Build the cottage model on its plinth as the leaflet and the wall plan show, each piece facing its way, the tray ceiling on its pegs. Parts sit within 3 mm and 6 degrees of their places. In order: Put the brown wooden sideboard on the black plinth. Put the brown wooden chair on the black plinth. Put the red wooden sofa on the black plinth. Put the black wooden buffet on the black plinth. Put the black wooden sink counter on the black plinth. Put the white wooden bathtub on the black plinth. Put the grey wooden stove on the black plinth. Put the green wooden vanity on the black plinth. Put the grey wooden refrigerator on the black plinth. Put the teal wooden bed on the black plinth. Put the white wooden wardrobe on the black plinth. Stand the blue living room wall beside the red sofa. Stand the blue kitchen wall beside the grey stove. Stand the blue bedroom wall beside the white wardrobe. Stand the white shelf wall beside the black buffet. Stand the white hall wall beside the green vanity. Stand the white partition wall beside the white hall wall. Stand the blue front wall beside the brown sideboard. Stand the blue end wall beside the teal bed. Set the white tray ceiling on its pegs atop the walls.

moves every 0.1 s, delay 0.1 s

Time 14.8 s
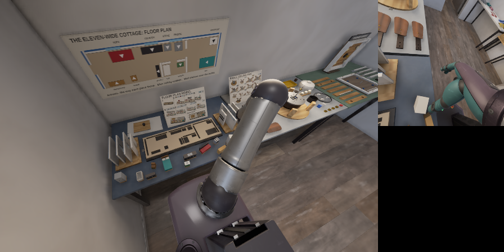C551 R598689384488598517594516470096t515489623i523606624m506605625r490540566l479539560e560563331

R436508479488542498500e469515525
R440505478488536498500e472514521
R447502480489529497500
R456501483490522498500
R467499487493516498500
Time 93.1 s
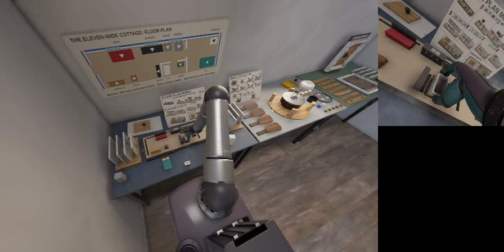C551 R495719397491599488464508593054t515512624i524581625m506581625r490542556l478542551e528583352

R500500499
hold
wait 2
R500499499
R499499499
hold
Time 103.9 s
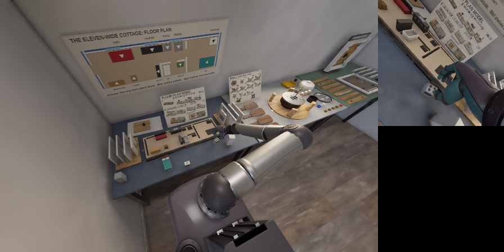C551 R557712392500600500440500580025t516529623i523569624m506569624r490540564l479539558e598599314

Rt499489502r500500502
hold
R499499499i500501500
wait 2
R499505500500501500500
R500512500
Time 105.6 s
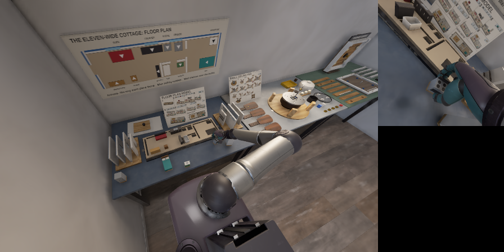C551 R557727392500600500441500581043t515518625i524576625m506576625r490540566l479539560e598611316

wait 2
Rt500506500i500495500m500496501
hold
Rt500506500i500494500m500495500
Rt500505500i500494500m500494500
Rt500504500i500494500m500494500
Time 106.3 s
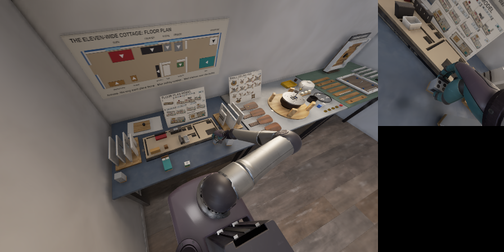C551 R557727392500600500441500581033t515524625i524571626m506572626r490540566l479539560e598611316

Rt500500499i500499500m500495500
Rt501507498i499496499m500497499
Rt502522494i499491497m500492496r500500498l500500498
Rt503533488i498484495m500487494r500500497l501500497
Rt504536486i498482494m499484493r500500497
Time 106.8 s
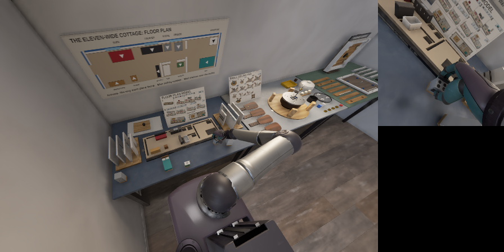C551 R557727392500600500441500581027t515526624i524567625m506567625r490540566l478539559e598611316

R500495499r500500497l501501497
R499489499t504534486r500500497
R495478501500501499500r500500497l500500498
R488467504499502500500r500500497l500500498
R475463511498503500500
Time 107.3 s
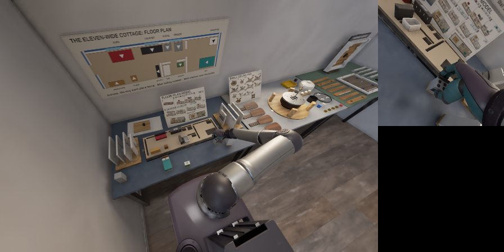C551 R557725393500600500441500581025t515527624i524567625m505567625r490540561l479540555e598609316

R459467519497505500500m500484493r500501497l500501498
R444477526496506500500
R433487531495507501500
R428494534495507501500r500501499l500501499
R426498535495507501500
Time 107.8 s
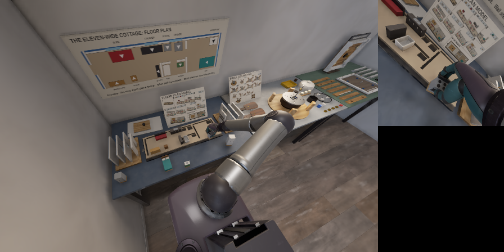C551 R541714400499600496447503585025t515527624i524567625m506567625r490541557l479541552e584594330

R425500536495508501500
R425500535495508501500r499501499l500501499
R426500535495508501500
R427500534495507501500
R432500532496507501500
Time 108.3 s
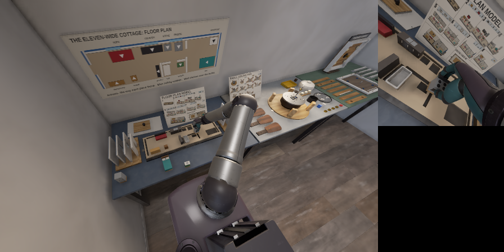C551 R510714416496599487457510590025t515527624i524567625m506567625r490542556l478542551e548591351

R440500528496506501500
R453500521
R468502514498503501500
R481503508
hold
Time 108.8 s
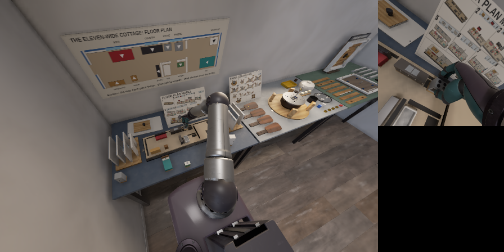C551 R491715425494598483462514591025t515527624i524567625m506567625r490542556l478542551e530594356

hold
hold
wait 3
R501499499
R502499499
hold
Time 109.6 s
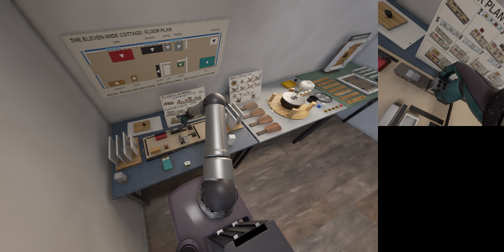C551 R489715426494598482463514592025t515527624i524567625m506567625r490542556l478542551e528595356

hold
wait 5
R500503499501501501500
R500507499501502501500
R500510499501502502500
R500510499
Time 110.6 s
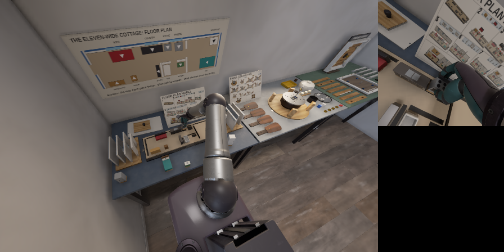C551 R489717426493598483464513592025t515527624i524567625m506567625r490542556l478542551e528597356

R501508499
R501507499
R502505501
R502503502
R501502501503501499500
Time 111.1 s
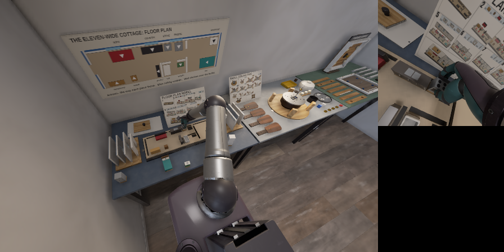C551 R489720426492598484464512593025t515527624i524567625m506567625r490542556l478542551e529599357

R499503497506501498500
R497506492512501496500
R496508489516501494500
R497508491514500495500
R498506494
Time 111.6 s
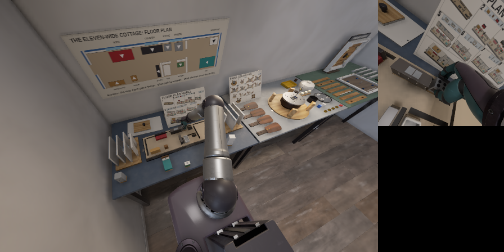C551 R489722425495600493466505594025t515527624i524567625m506567625r490542556l478542551e526598357

hold
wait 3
Rt503526491i498486496m499488496r500501500
Rt501509498i499495499m500496499r500501500
Rt500499500i500501500m500501500r500499500
Rt500497500i500503500m500503500r500499500
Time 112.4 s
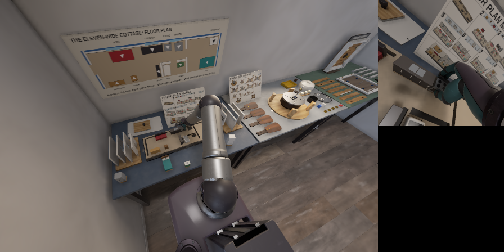C551 R488723425498600501466498594026t515526624i524567625m506567625r490543556l478542551e523598357

Rt500496500i500505500m500505500
Rt500493500i500508500m500508500r500499504l501498503
Ri500505500m500504500l501497504
Rt500497500r500499507l500499504
Ri499499500l500499502
